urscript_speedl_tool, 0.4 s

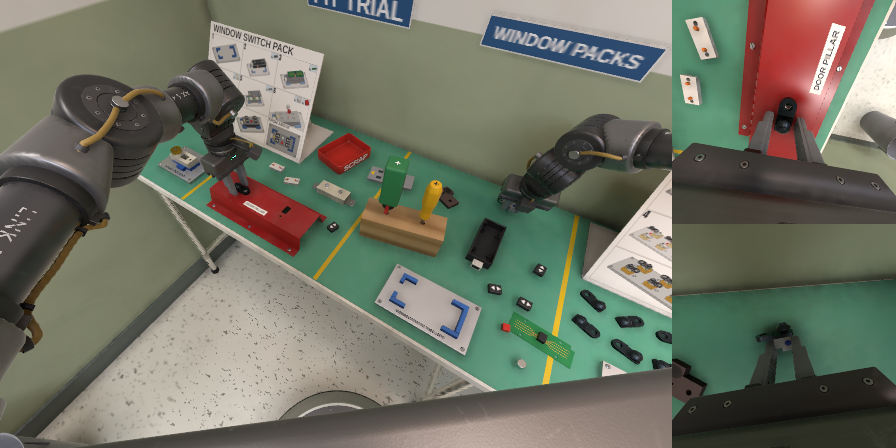R 464 589 502, 15 93 34, 92 -1 -39, 21. L -256 553 543, 1 100 1, -54 1 -84, 30. Base. Head -6 53. Camera 607, 0 80 60, 100 0 0

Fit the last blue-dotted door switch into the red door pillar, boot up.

speedl(in_tool([0.049, -0.025, -0.119, 0.13, 0.10, -0.14]), a=5) # right
rq_move(227) # right
speedl(in_tool([0.008, 0.004, -0.093, -0.04, 0.07, -0.20]), a=5) # left
rq_move(186) # left
set_base([0.000, 0.000, 0.000])
set_head([0.00, 0.00])
